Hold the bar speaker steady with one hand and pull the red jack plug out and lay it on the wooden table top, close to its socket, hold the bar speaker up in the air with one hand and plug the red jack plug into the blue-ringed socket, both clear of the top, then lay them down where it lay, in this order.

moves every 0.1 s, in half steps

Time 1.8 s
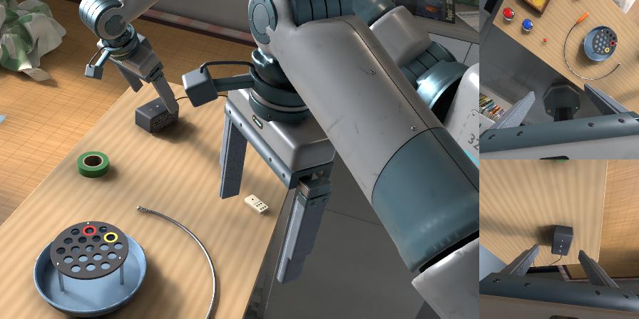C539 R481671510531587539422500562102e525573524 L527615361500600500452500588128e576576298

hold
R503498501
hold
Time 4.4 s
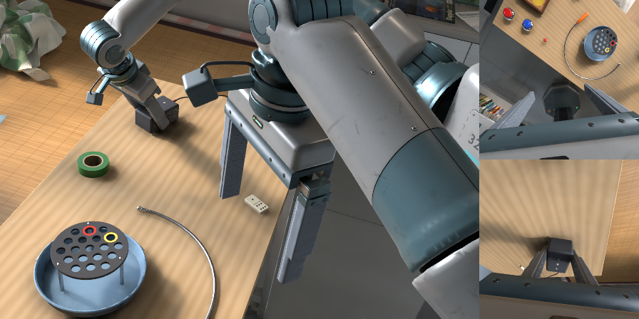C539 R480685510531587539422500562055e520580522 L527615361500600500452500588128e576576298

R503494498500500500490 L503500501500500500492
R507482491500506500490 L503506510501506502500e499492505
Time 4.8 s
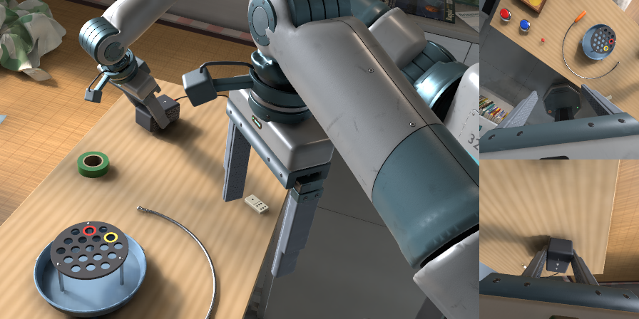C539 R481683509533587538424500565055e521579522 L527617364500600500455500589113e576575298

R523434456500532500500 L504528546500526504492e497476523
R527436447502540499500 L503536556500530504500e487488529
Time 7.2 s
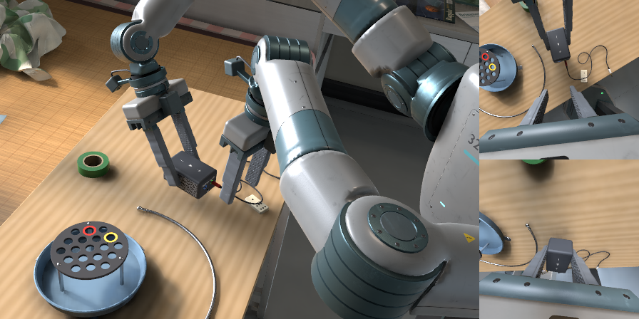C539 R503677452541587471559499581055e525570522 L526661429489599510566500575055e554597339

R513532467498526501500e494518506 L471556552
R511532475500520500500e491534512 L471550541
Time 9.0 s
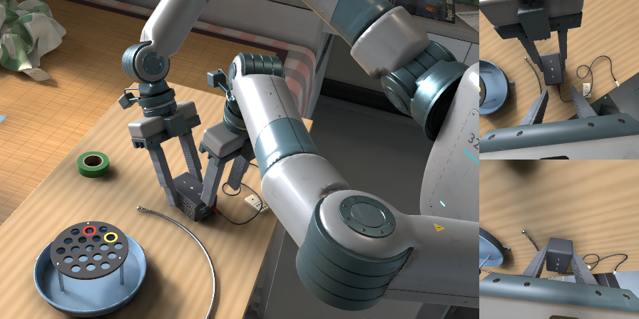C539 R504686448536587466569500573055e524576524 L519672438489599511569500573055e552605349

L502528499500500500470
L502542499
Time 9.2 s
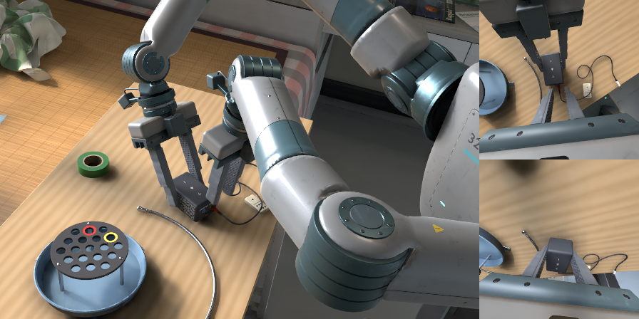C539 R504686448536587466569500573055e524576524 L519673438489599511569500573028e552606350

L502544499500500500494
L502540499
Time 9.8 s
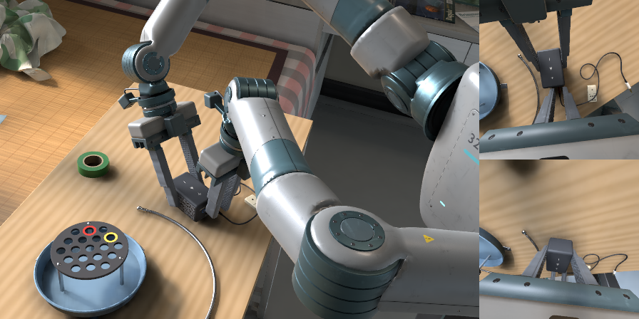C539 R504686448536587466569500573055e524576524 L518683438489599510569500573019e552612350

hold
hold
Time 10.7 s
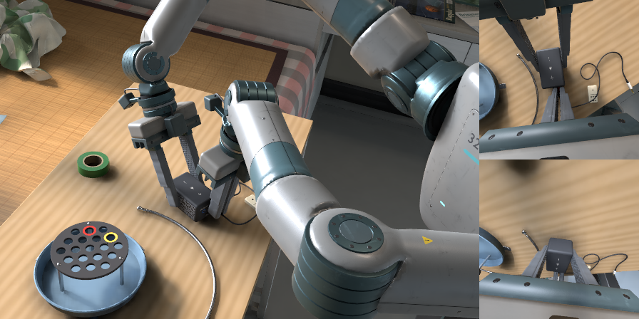C539 R504686448536587466569500573055e524576524 L519683438489599511569500573005e552612350

L531498470
L537500464499496498500
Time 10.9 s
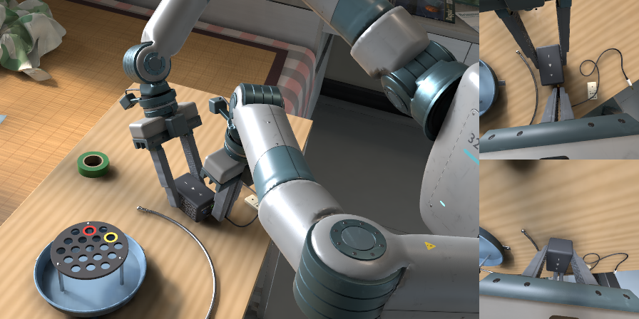C539 R505686448536587466569500572055e524576524 L521684435489599511569500573005e552612347

L531504466499482498500
R500498500 L519510473500468500500
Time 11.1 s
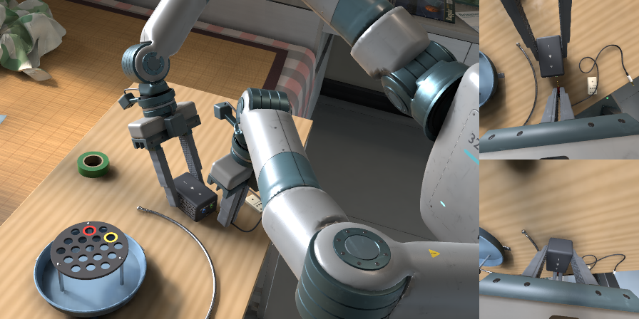C539 R505686448537587466569500573055e524576524 L523684433489599510567500574005e552612344

L510514478500458500500
L506516483500454500500
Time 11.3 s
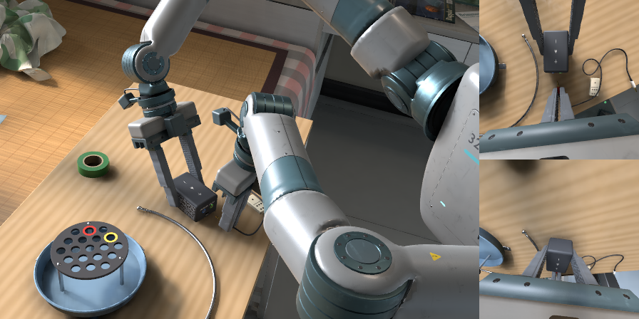C539 R504686448536587466569500573055e524576524 L524685431487599509555500583005e552612343

L504514486500454500500
L500512488500458500500
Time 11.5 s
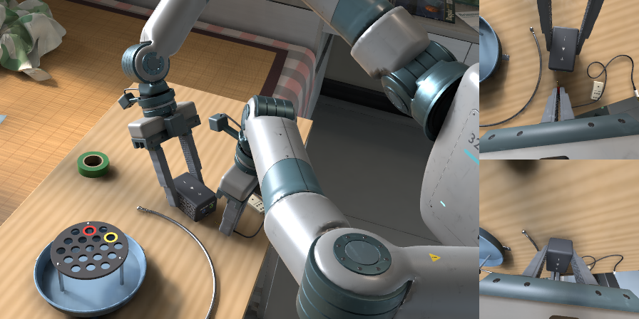C539 R504686448536587466569500573055e523576524 L524686430486599507547500588005e552612343

L502510492500466500500
L500506493500474500520
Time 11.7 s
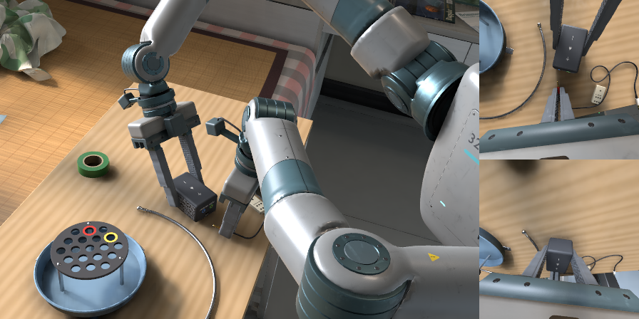C539 R504686448536587466569500573055e523576524 L524688429486599506535500594005e552613343

L501504495
hold
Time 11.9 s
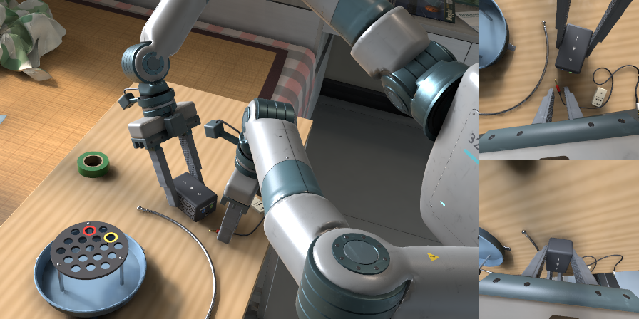C539 R504686448536587466569500573055e523576524 L524688429486599505531500595025e552613343

hold
L502496499500498500521
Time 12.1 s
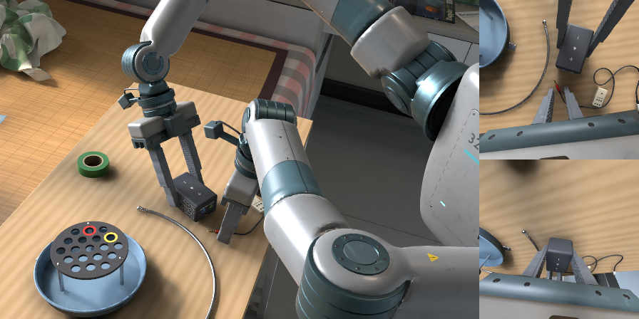C539 R504686448536587466569500573055e523576524 L524688429486599505531500595039e552613343

L503488501
L503476501500500500517
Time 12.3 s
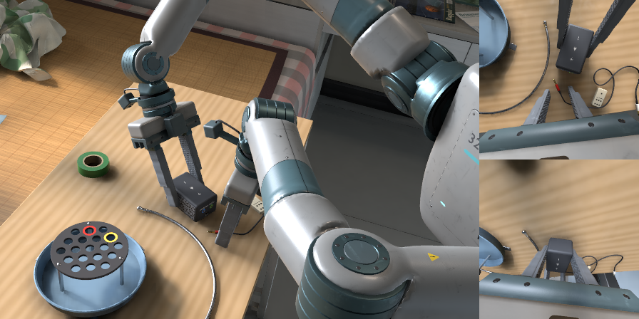C539 R504686448536587466569500573055e523576524 L524687429486599505530500595060e552613343

L503462501
L502452499
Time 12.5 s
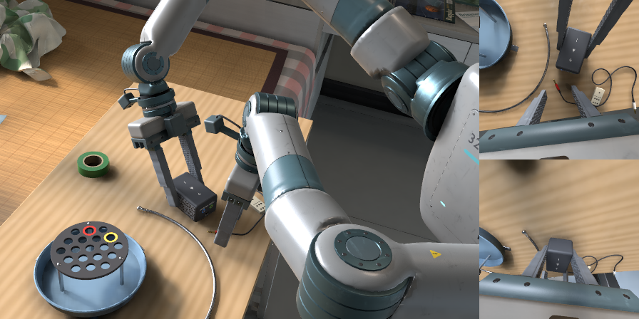C539 R504686448536587466569500573055e523576524 L524684429486599505531500595064e552611343

L503452498
L503458498
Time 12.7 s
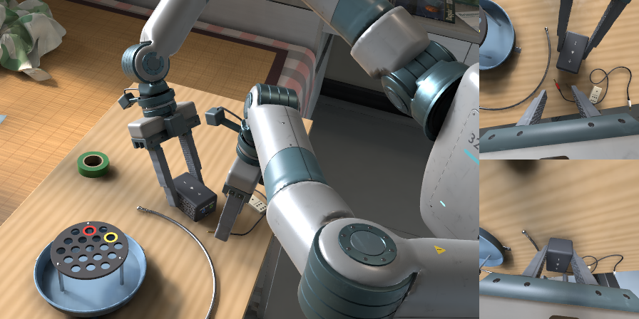C539 R504686448536587466569500573055e523576524 L524681429486599505531500595064e552609343

L502472499
L502484499
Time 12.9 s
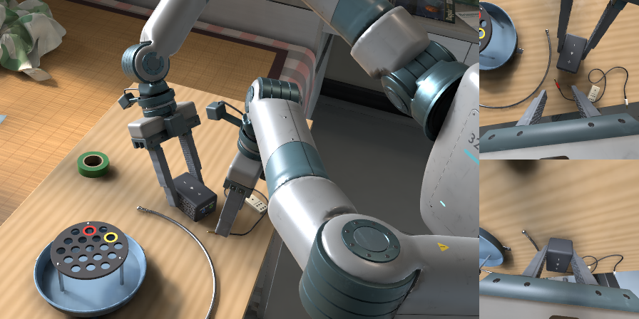C539 R504686448536587466569500573055e523576524 L524678429486599505531500595064e552607343

hold
hold
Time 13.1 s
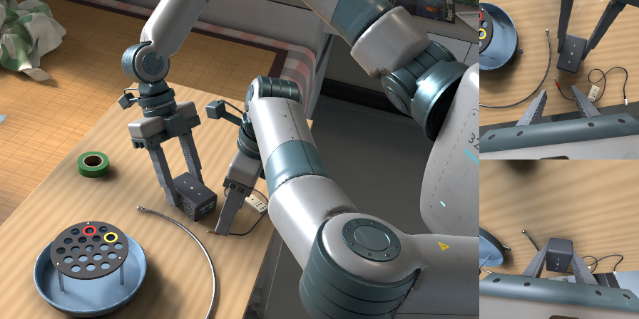C539 R504686448536587466569500573055e523576524 L524678429486599505531500595064e552607343

hold
hold
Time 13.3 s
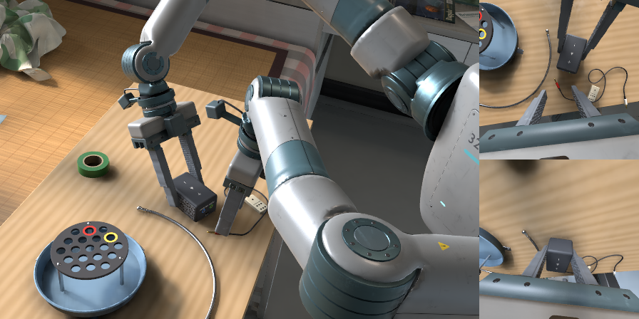C539 R504686448536587466569500573055e523576524 L524678429486599505531500595064e552607343

hold
hold
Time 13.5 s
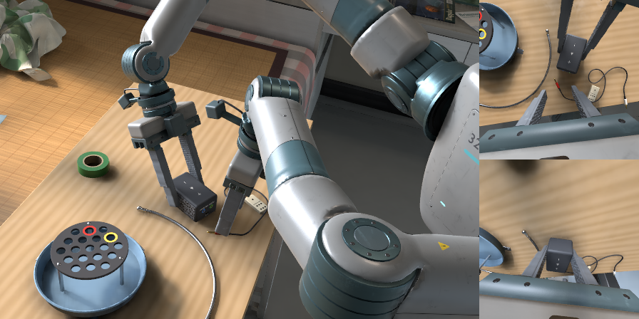C539 R504686448536587466569500573055e523576524 L524678429486599505531500595064e552607343

L502502499499494498490
L502508499499486494481
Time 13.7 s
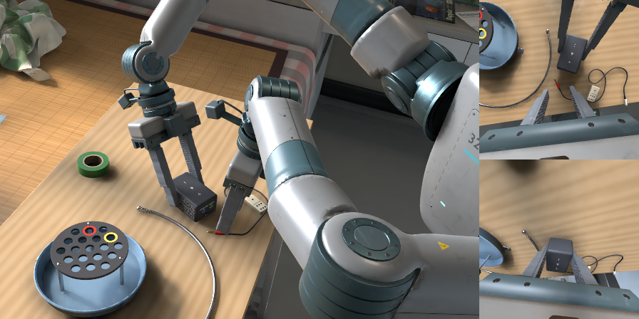C539 R504686448536587466569500573055e523576524 L524678429486599504529500596045e552607343

L500514500498480489500
L500516500497476488490
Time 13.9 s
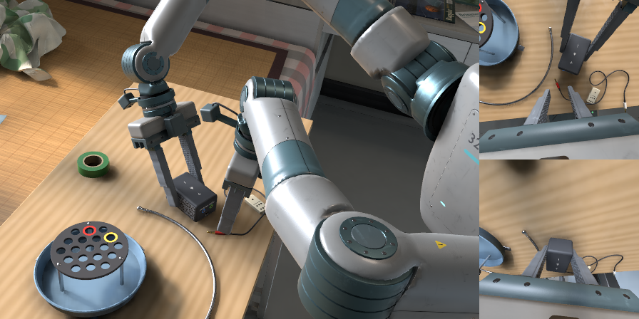C539 R504686448536587466569500573055e523576524 L524680429489599503524499597035e552608344

L500516500497474488500
L499516498498476489491
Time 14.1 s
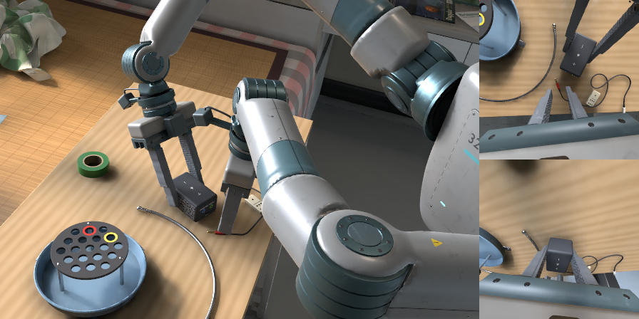C539 R504686448536587466569500573055e524576524 L523681429492600502518499598035e552609346

L500516500498478489500
L500514500499480491500
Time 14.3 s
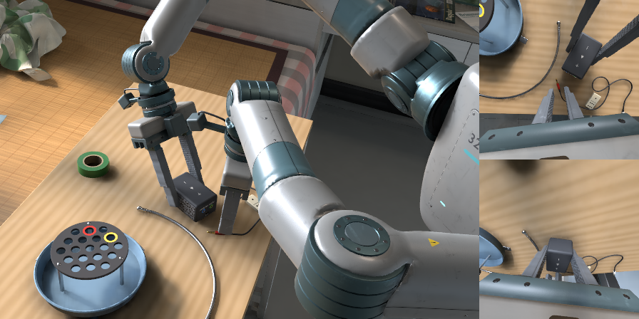C539 R504686448536587466569500573055e524576524 L523683429495600501510499599026e552610347

L500516500499482491500
L502516499499484494500
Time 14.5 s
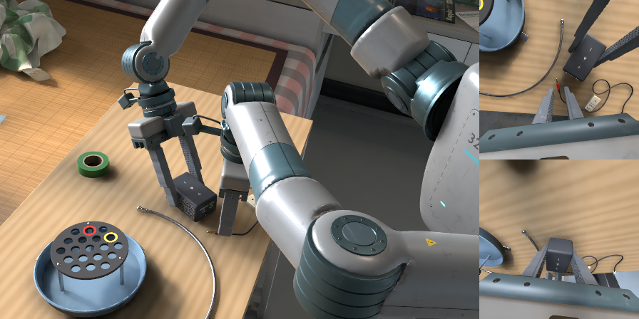C539 R504686448536587466569500573055e524576524 L523684429498600501505499600026e552611348

L502520499499488494500
L502522499498492497497
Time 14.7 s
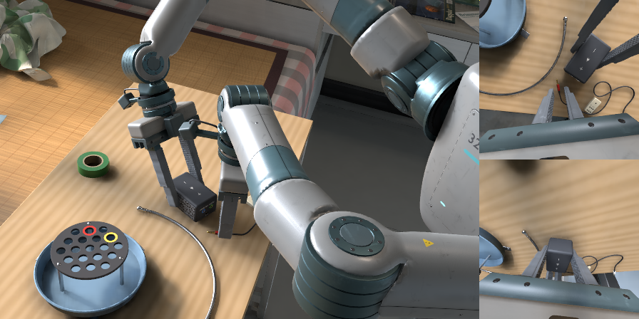C539 R504686448536587466569500573055e524576524 L523686429500600500502500600026e552612349

L502522499
L502518499500498500500
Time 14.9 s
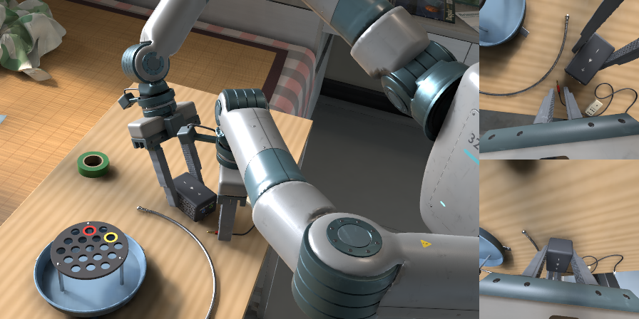C539 R504686448536587466569500573055e524576524 L523688429500600500501500600023e552614349

L502512499
hold
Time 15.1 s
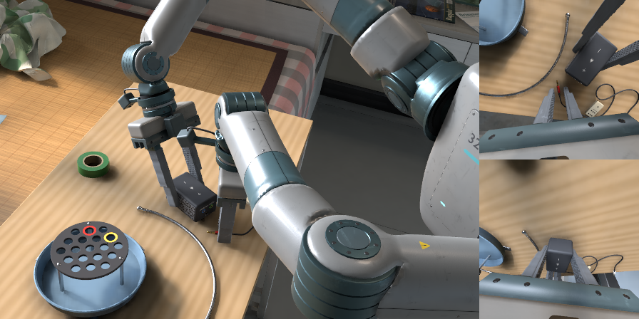C539 R504686448536587466569500573055e524576524 L523689429500600500500500600023e552614349

hold
L503498501500500500477
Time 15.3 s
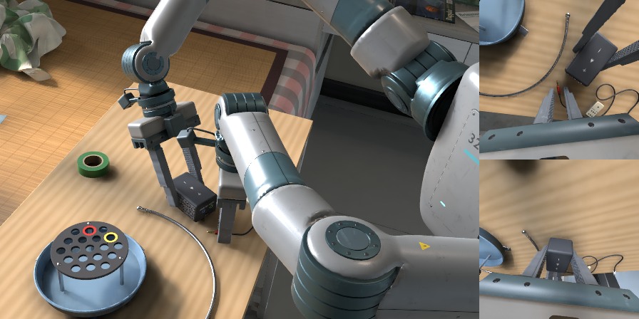C539 R504686448536587466569500573055e523576524 L523689429500600500500500600023e552615349

hold
hold
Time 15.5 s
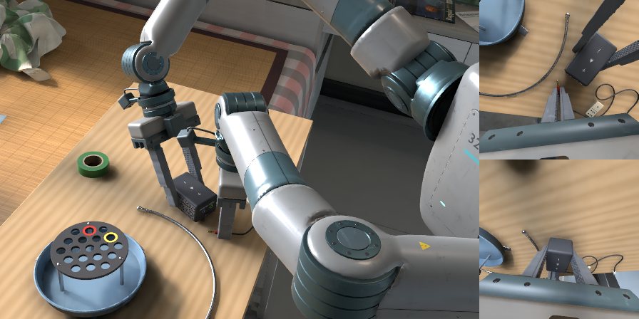C539 R504686448536587466569500573055e523576524 L523689429500600500500500600005e552614349

hold
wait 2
R500486496500494500500 L505484497500506500500
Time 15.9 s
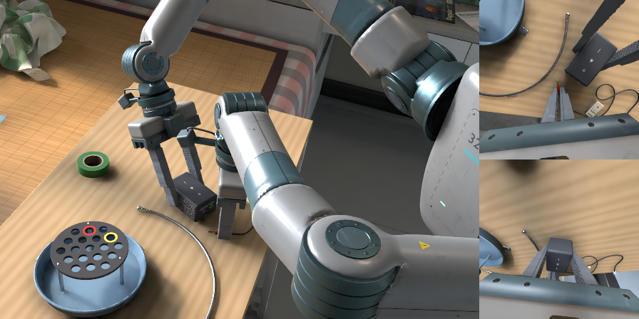C539 R504686448536587466569500573055e523576524 L523689429500600500500500600005e552614349

R498470492500486500500 L507466496500512500500
R494452482500476500500 L510442494500518500500
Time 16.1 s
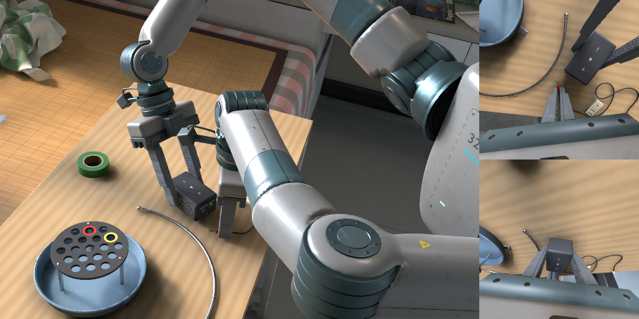C539 R504685448537587466568500574055e523575523 L523688429500600500502500600005e552613349

R496440477500470500500 L514428492499524498500
R499438470500466500500 L517422493499528498500
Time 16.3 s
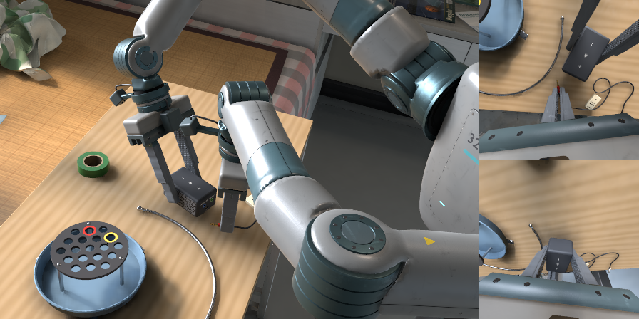C539 R503680446540587470561500579055e522573520 L524682428500600500509500600005e552610348

R503440466500464500500 L517424493501530497500
R510448462500464500500 L515432494501530497500
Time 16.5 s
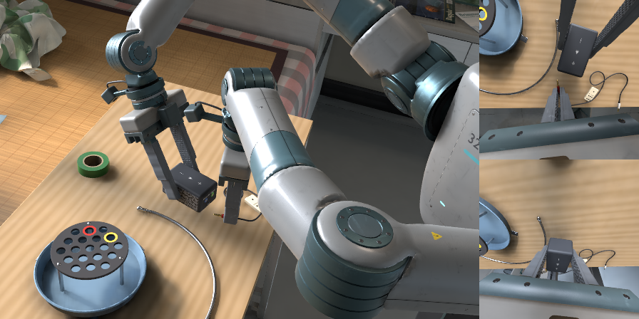C539 R503675443543587474553500585055e521571516 L525676428501600500517500599005e552607348

R514454461500464500500 L515442494501528497500
R517468466499470498500 L513456495499526498500
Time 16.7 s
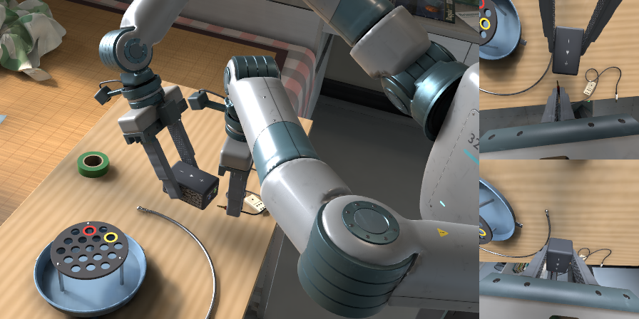C539 R504672440545587479544500590055e519569512 L526671427502600500525500597005e552604347

R517478474499476498500 L511470496499520498500
R511488484
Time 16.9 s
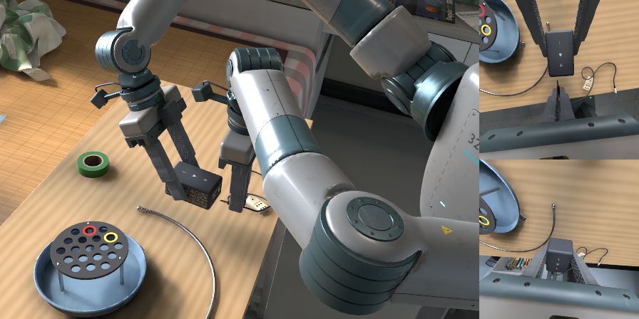C539 R505670438547587482536500593055e518567509 L527668427502600499531500595005e552603347

hold
R505496497
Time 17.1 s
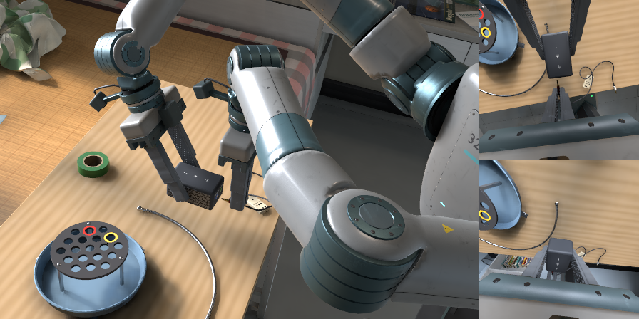C539 R506669437547586483534500594055e517567508 L527667427502600499533500594005e552602347

hold
L503498498
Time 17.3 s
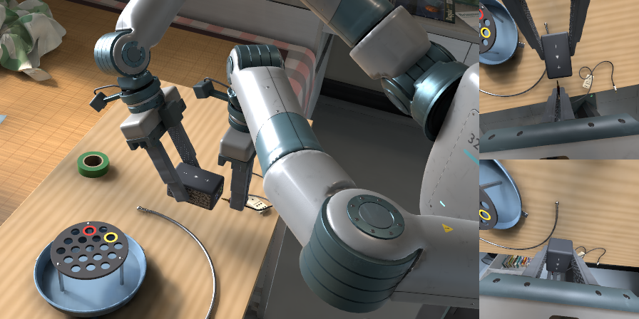C539 R506669437548586483534500594055e517567508 L527667427502600499534500594005e552602347

hold
L501496497
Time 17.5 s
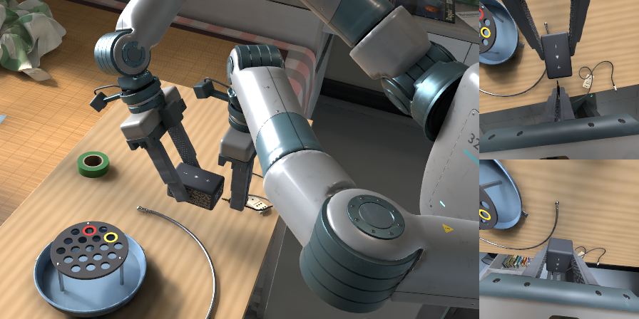C539 R506669437547586483534500594055e517567508 L527667427502600499534500594005e552602347

L496496500
L489494502
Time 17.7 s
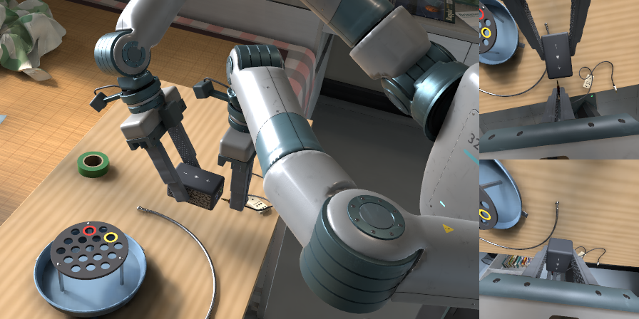C539 R506669437547586483534500594055e517567508 L527667427502600499534500594005e552602347

L488496503
L488496503
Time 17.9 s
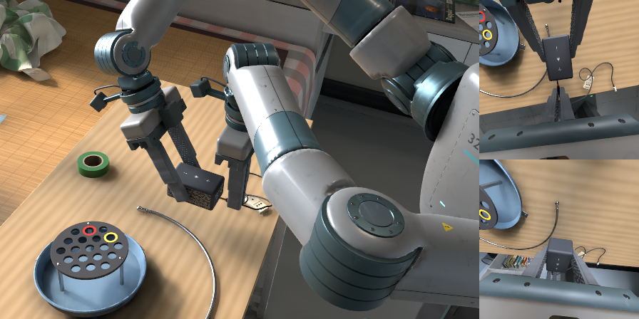C539 R506669437547586483534500594055e517567508 L526667427503600499534500594005e552602347

L490498503
L492498502
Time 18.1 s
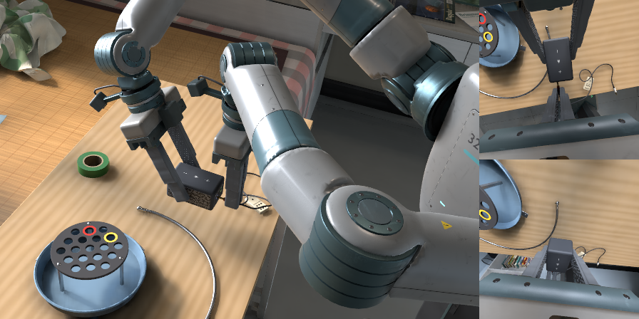C539 R506669437547586483534500594055e517567508 L524667427503600499534500594005e552602348

hold
hold
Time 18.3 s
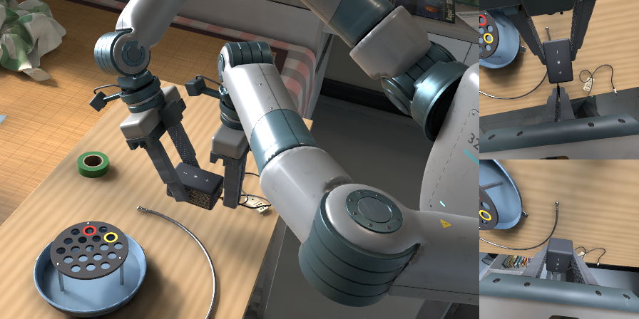C539 R506669437547587483534500594055e517567508 L524667428503600499534500594005e552602349

hold
R510498497 L497498502
R514498496 L492498502
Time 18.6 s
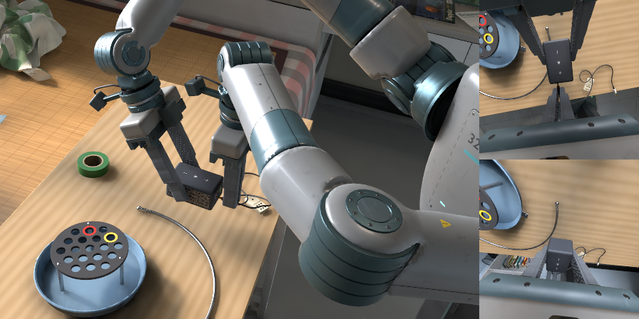C539 R505669437547587483534500594055e517567508 L524667428503600499534500594005e552602349

R518498494 L489498504
R519496493 L485496506
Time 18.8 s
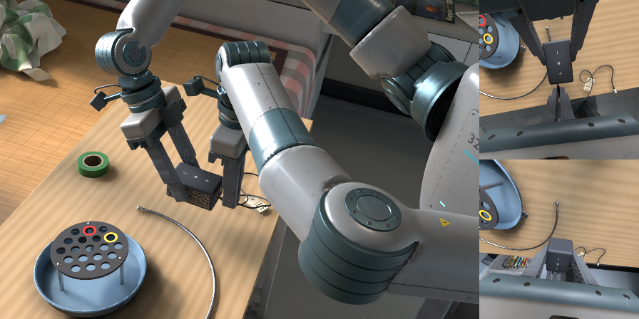C539 R506669437546587483534500594055e517567508 L523667428504600498534500594005e552602350

R524496493499498498500 L483496507
R524498493 L485496506
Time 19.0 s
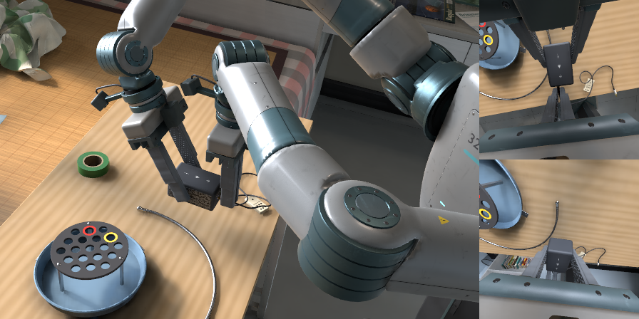C539 R506669437546587483534500594055e518566508 L523667428504600498534500594006e552602350

L487496505
hold
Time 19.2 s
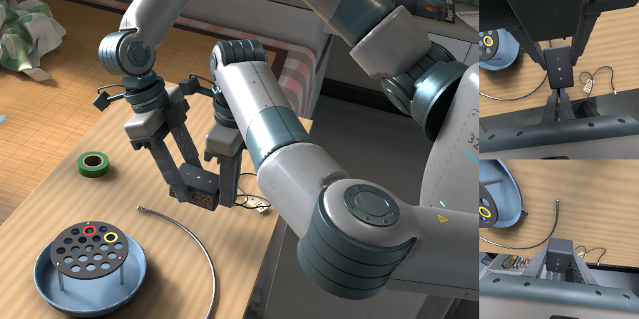C539 R507669436546587483534500594055e518566508 L522667428505600498534500594006e552602351

hold
hold
R511498496 L496496500
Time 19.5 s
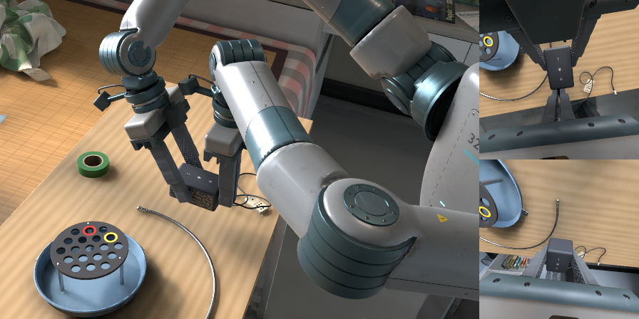C539 R507669436546587483534500594055e518566508 L522667428505600498534500594006e552602351

R508498498 L500496500
R504498500 L503496498
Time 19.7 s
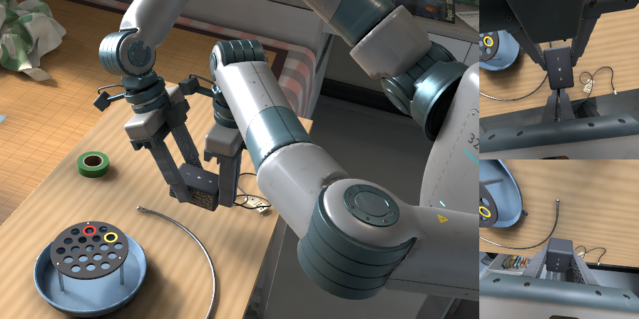C539 R507669436546587483534500594055e518566508 L522667428504600498534500594006e552602351

R500498500 L506496499
hold
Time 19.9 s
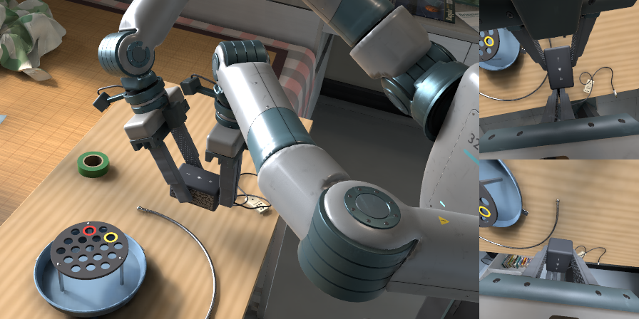C539 R507669436547587483534500594055e517567508 L522667428503600499534500594006e552602350

hold
hold
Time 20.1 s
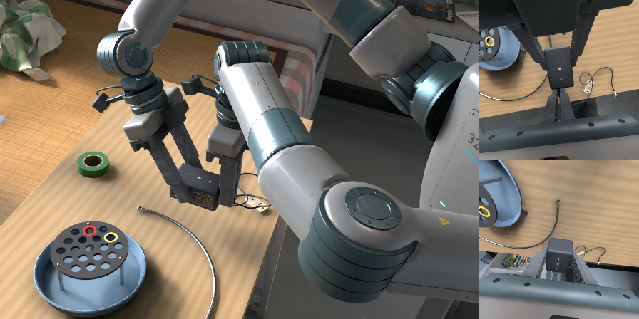C539 R507669436548586483533500594055e517567508 L522667428502600499533500594006e552602350

L503498498
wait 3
L502498499
hold
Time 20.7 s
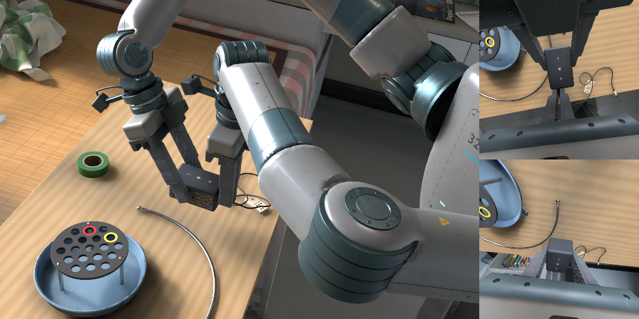C539 R507669436547586483534500594055e517567508 L522667428502600499534500594006e552602350

hold
L504498500
